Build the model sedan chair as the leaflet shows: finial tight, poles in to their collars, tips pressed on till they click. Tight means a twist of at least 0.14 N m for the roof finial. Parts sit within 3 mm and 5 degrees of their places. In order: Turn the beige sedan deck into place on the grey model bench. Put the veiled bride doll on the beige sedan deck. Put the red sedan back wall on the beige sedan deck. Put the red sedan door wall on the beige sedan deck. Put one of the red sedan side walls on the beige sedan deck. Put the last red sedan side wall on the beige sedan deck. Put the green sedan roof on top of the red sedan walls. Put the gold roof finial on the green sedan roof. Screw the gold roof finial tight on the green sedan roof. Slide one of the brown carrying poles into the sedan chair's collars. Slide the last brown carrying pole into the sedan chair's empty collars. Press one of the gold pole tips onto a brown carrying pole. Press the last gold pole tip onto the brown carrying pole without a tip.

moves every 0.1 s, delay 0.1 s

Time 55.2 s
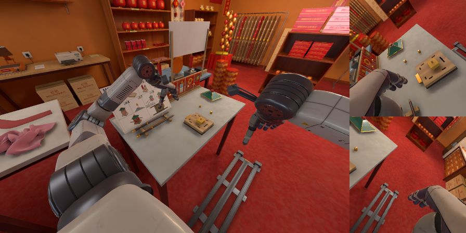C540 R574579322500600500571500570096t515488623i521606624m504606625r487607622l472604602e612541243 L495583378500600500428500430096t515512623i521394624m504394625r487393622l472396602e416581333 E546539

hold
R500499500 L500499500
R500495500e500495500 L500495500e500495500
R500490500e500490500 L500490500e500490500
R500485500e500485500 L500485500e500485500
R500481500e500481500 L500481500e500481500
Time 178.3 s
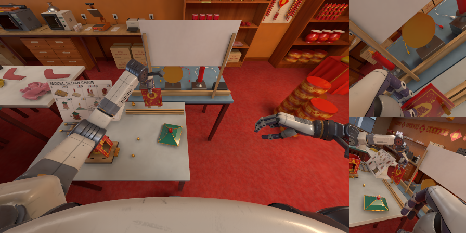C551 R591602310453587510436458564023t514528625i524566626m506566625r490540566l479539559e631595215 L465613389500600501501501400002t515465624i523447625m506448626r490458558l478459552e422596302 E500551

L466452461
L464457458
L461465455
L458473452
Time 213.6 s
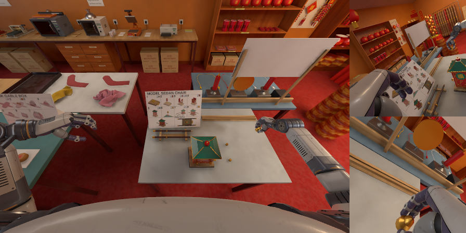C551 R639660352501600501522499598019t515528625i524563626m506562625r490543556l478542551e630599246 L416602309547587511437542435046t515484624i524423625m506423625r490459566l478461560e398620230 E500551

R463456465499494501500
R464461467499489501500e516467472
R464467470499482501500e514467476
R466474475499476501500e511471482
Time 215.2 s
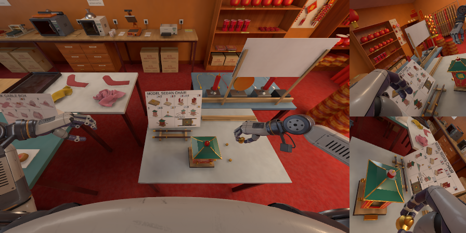C551 R586633318501600501412500547019t514528624i524563626m507563625r490543556l478542551e643572236 L416602308547587511437542435046t515484624i524423625m506423625r490459566l478461560e398620230 E500551

R462500498500466500500
R462500501500467500500
R462500503499467500500
R462500504499467500500t503512497
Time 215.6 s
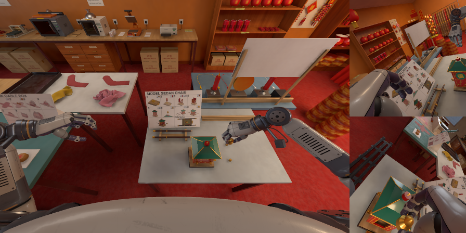C551 R571633317500600501400500504019t514528624i524563626m507563625r490543556l478542551e636589248 L416602308547588511437542435046t515484624i524423625m506423625r490459566l478461560e398620230 E500551

R462500506500467500500
R464501507500469500500
R468503507500472500500
R473506506499476500500
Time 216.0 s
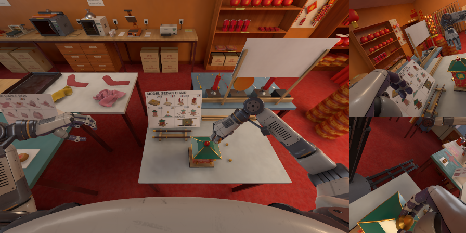C551 R557633318500600501408500461020t515528625i524563626m507563625r490543556l478542551e624599266 L416602308547588511437542435046t515484624i524423625m506423625r490459566l478461560e398620230 E500551

R480510504500482500500
R487511502500489500500
R494510501500495500500
R499507500
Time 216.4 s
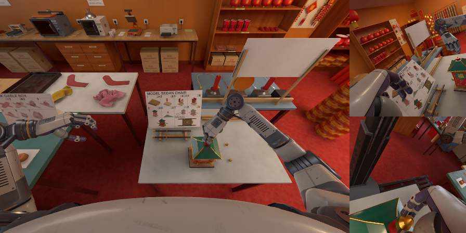C551 R549636320500600500421500438020t515528625i524563626m507563625r490543556l478542551e615603276 L416602308547587511437542435046t515484624i524423625m506423625r490459566l478461560e398620230 E500551

R500504500
hold
hold
hold
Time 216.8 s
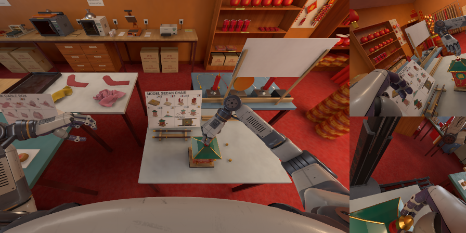C551 R548638320500600500422500438020t515528625i524563626m507563625r490543556l478542551e614603276 L416602308547587511437542435046t515484624i524423625m506423625r490459566l478461560e398620230 E500551

R500501500499500500500
R499503501498500500500
R498504502498500500500
R498505502498500500500
R499505501
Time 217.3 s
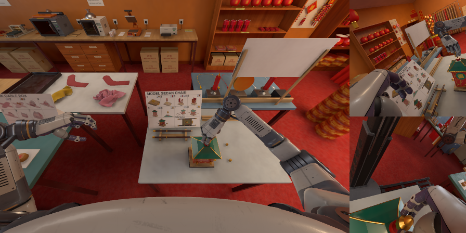C551 R547639321500600498422498438020t515528625i524563626m507563625r490543556l478542551e612604277 L416602308547587511437542435046t515484624i524423625m506423625r490459566l478461560e398620230 E500551

R500505500499500500500t503512497i499491497m499496499
R500505500
R500500500
hold
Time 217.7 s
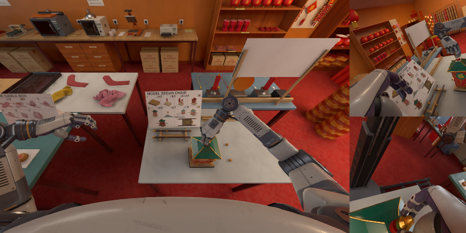C551 R547641321500600497422498438019t515528625i524563626m506562625r490543556l478542551e612604277 L416602308547587511437542435046t515484624i524423625m506423625r490459566l478461560e398620230 E500551

hold
hold
hold
hold
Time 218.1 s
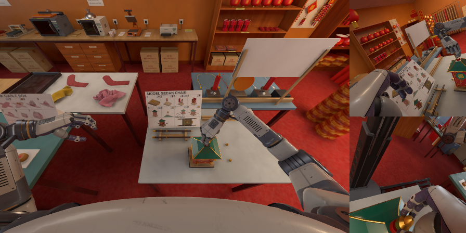C551 R547640321500600497422498438019t516528625i524563626m506562625r490543556l478542551e612604277 L416602308547587511437542435046t515484624i524423625m506423625r490459566l478461560e398620230 E500551

R500499500
R500497500
R500494500
R500494499501500501500
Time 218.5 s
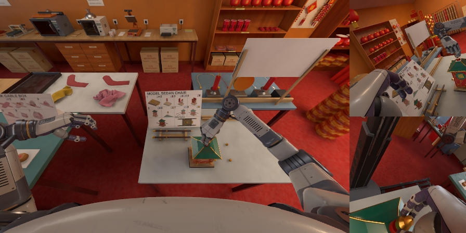C551 R547640321500600497422498438019t516528625i524563626m506562625r490543556l478542551e612604277 L416602308547587511437542435046t515484624i524423625m506423625r490459566l478461560e398620230 E500551

R501497499501500502500
R501501499
R500503499
hold
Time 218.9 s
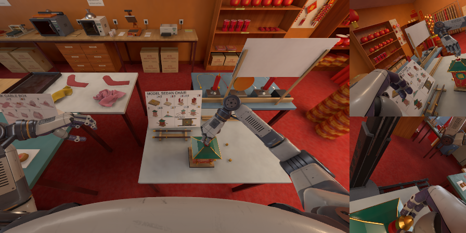C551 R547639320498600498422497438019t516528625i524563626m506562625r490543556l478542551e613604277 L416602308547587511437542435046t515484624i524423625m506423625r490459566l478461560e398620230 E500551

Rm500498500
hold
R500500500
hold
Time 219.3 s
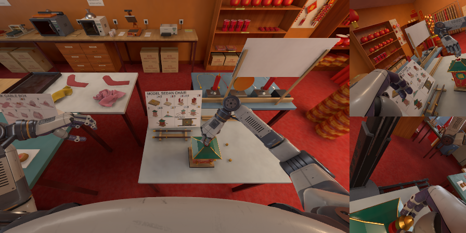C551 R547639320498600498422497438020t516528625i524563626m506562626r490543556l478542551e613604276 L416602308547587511437542435046t515484624i524423625m506423625r490459566l478461560e398620230 E500551

R500501500501500500500
R500504500503500499500
R500506500
R500506500
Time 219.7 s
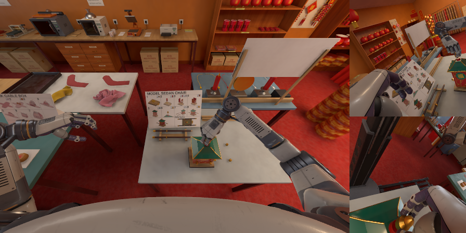C551 R547640320498600500422499437020t516528625i524563626m506562626r490543556l478542551e613604276 L416602308547587511437542435046t515484624i524423625m506423625r490459566l478461560e398620230 E500551

R500500500
hold
hold
hold
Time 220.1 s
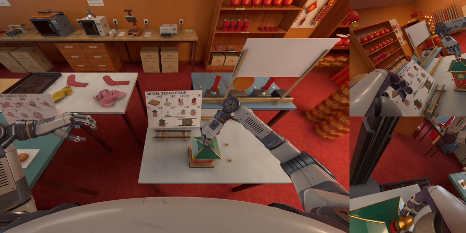C551 R547641320499600500422499437020t516528625i524563626m506562626r490543556l478542551e613604276 L416602308547587511437542435046t515484624i524423625m506423625r490459566l478461560e398620230 E500551

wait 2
R500499500
R500496500
R500494500501500500500
R500494500
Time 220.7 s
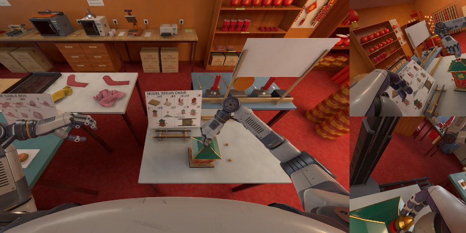C551 R547640320499600500422499437020t516528625i524563626m506562626r490543556l478542551e613604276 L416602308547587511437542435046t515484624i524423625m506423625r490459566l478461560e398620230 E500551

R500497500502500500500
R500500500
R500503500
hold
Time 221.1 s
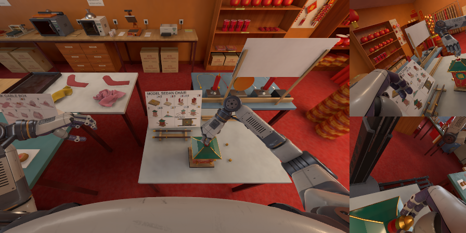C551 R547639320499600502422500438020t516528625i524563626m506562626r490543556l478542551e614604276 L416602308547587511437542435046t515484624i524423625m506423625r490459566l478461560e398620230 E500551

Rt501512497m500497498
hold
hold
R500501500
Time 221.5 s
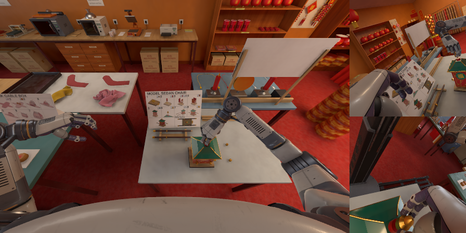C551 R547639320499600502422500437019t515528625i524563626m506562625r490543556l478542551e614604275 L416602308547587511437542435046t515484624i524423625m506423625r490459566l478461560e398620230 E500551

R500503500499500501500
R500506500
R499506500499500500500
R500506500
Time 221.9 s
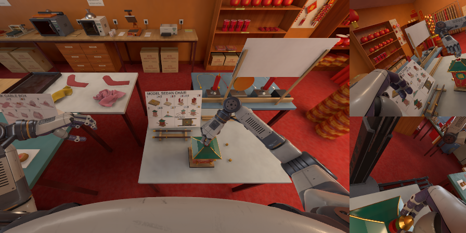C551 R547640320498600501422499437019t515528625i524563625m506562625r490543556l478542551e613604275 L416602308547587511437542435046t515484624i524423625m506423625r490459566l478461560e398620230 E500551

R500499500500500500500
hold
hold
hold
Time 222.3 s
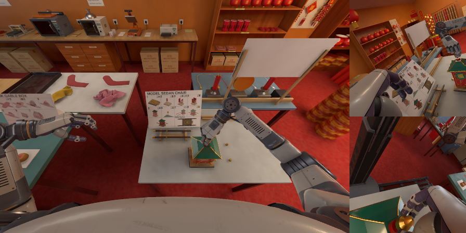C551 R547640320498600501422499437019t515528625i524563625m506562625r490543556l478542551e613604276 L416602309547587511437542435046t515484624i524423625m506423625r490459566l478461560e398620230 E500551

hold
hold
R500497500
R500494501t503513497m500498500
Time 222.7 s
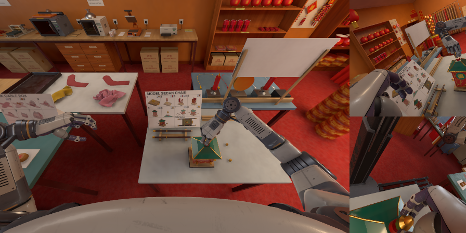C551 R547640320498600501422499437019t515528625i524563625m506562625r490543556l478542551e613604275 L416602308547587511437542435046t515484624i524423625m506423625r490459566l478461560e398620230 E500551

R501495501499500499500
R501498500498500499500
R500502499498500499500
R500503500
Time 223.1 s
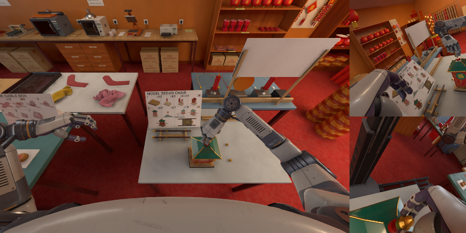C551 R547639321499600500422499438019t515528625i524563625m506563625r490543556l478542551e613604276 L416602308547587511437542435046t515484624i524423625m506423625r490459566l478461560e398620230 E500551

hold
hold
hold
R500500499
R500502499501500500500
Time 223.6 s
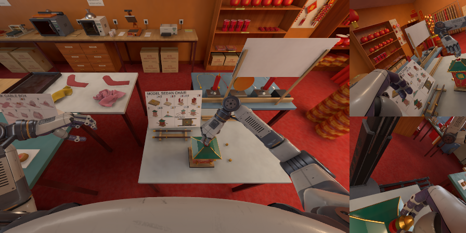C551 R547640321499600499422499438019t515528625i524563626m506563625r490543556l478542551e613604276 L416602308547587511437542435046t515484624i524423625m506423625r490459566l478461560e398620230 E500551

R499504498
R499505498501500500500
R500506499
R500500500
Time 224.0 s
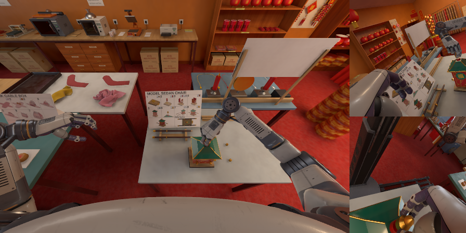C551 R547641320499600500422500438019t515528625i524563625m506562625r490543556l478542551e613604276 L416602308547587511437542435046t515484624i524423625m506423625r490459566l478461560e398620230 E500551

hold
hold
hold
hold
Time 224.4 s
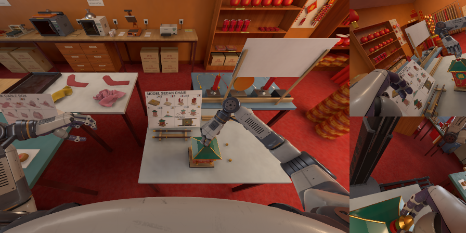C551 R547641320499600501422500438019t515528625i524563625m506562625r490543556l478542551e613604275 L416602308547587511437542435046t515484624i524423625m506423625r490459566l478461560e398620230 E500551

hold
R500496500
R500493500
R500493500
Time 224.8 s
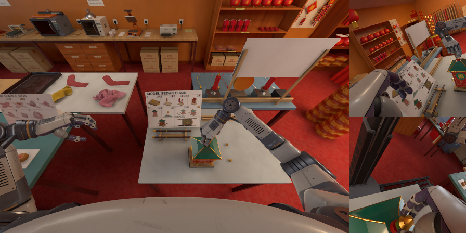C551 R547640320499600501422500438019t515528625i524563625m506562625r490543556l478542551e613604276 L416602308547587511437542435046t515484624i524423625m506423625r490459566l478461560e398620230 E500551

hold
R500500500
R500503500
hold
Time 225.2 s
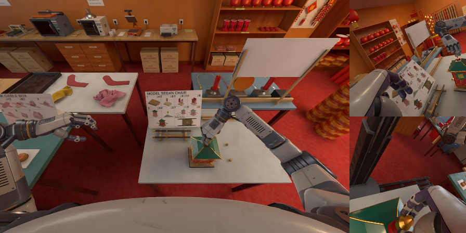C551 R547639320499600501422500438019t515528625i524563626m506562625r490543556l478542551e613604276 L416602308547587511437542435046t515484624i524423625m506423625r490459566l478461560e398620230 E500551

hold
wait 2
R501501501
R501503502
R501504502
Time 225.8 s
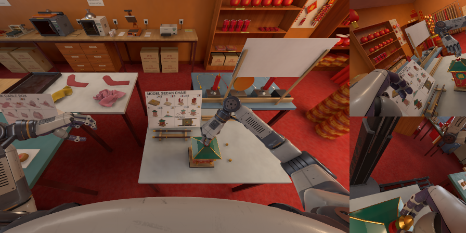C551 R547639320499600501422500438019t515528625i524563626m506562625r490543556l478542551e613604276 L416602308547587511437542435046t515484624i524423625m506423625r490459566l478461560e398620230 E500551

R500505501
R500505500
R500505500
R500498500
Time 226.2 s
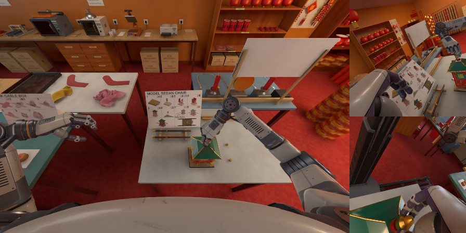C551 R547641321499600501422500438019t515528625i524563626m506563626r490543556l478542551e613604276 L416602308547587511437542435046t515484624i524423625m506423625r490459566l478461560e398620230 E500551

hold
hold
hold
hold
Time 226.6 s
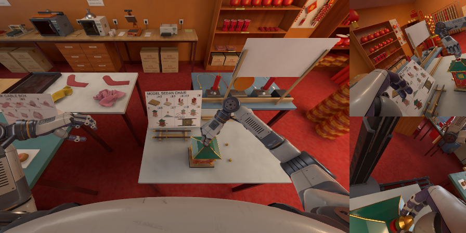C551 R547641321499600501422500438019t515528625i524563626m506563626r490543556l478542551e613604276 L416602308547587511437542435046t515484624i524423625m506423625r490459566l478461560e398620230 E500551

hold
R500497500
R500494500499500501500
R500494500498500502500
R500497500497500502500t503512497m501497499
R500500500
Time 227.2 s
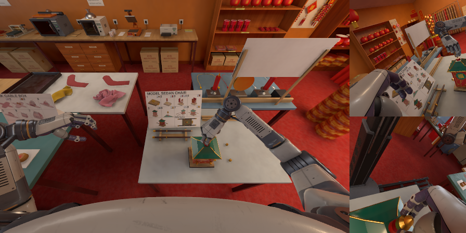C551 R547639320498600499422498438019t515528625i524563626m506563626r490543556l478542551e613604276 L416602308547587511437542435046t515484624i524423625m506423625r490459566l478461560e398620230 E500551

R500502500
R500503500
hold
hold
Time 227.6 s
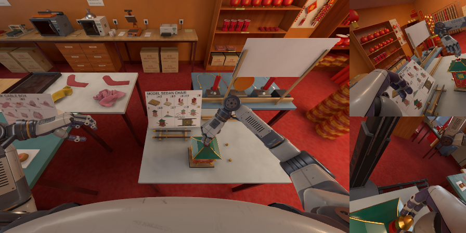C551 R547639320497600498422496438020t516528625i524563626m507562625r490543556l478542551e613604276 L416602308547587511437542435046t515484624i524423625m506423625r490459566l478461560e398620230 E500551

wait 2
R499502500501500500500
R498503500
R498504500
R499505500
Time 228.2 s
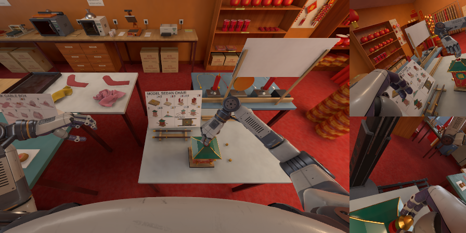C551 R547640320497600499422497438019t516528625i524563625m507562625r490543556l478542551e613605276 L416602308547587511437542435046t515484624i524423625m506423625r490459566l478461560e398620230 E500551

R500506500
R500500500
hold
hold
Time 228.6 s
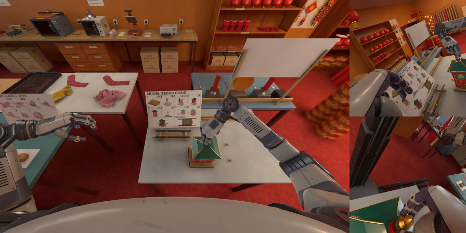C551 R547640321497600499422497438019t516528625i524563625m507562625r490543556l478542551e613605276 L416602309547587511437542435046t515484624i524423625m506423625r490459566l478461560e398620230 E500551

hold
hold
hold
R501497501
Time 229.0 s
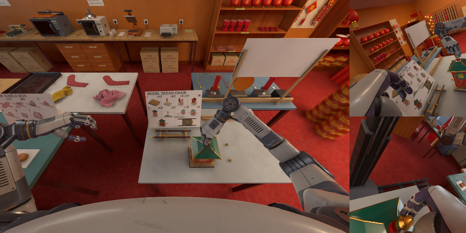C551 R547640321497600499422497438019t516528625i524563625m507562625r490543556l478542551e613605276 L416602308547587511437542435046t515484624i524423625m506423625r490459566l478461560e398620230 E500551

R501494501
R501494500501500499500
R501497499
R501501499501500499500
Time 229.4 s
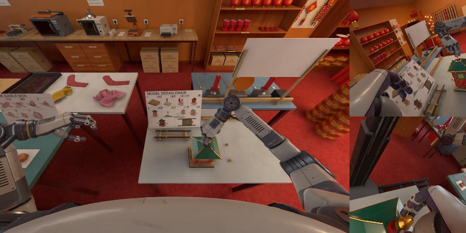C551 R547639320498600499422498438019t516528625i524563626m507562625r490543556l478542551e613604276 L416602308547587511437542435046t515484624i524423625m506423625r490459566l478461560e398620230 E500551

R501503500501500499500
hold
hold
hold
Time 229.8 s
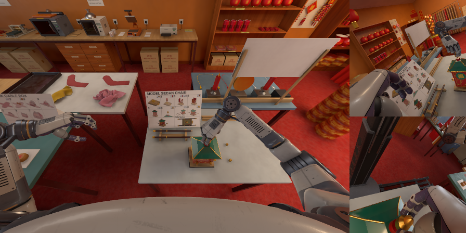C551 R547640321499600500422499438019t516528625i524563626m507562625r490543556l478542551e613604276 L416602308547587511437542435046t515484624i524423625m506423625r490459566l478461560e398620230 E500551

R499500500
R499502500499500501500
R499504499
R500506499499500501500
R500506500t501512497
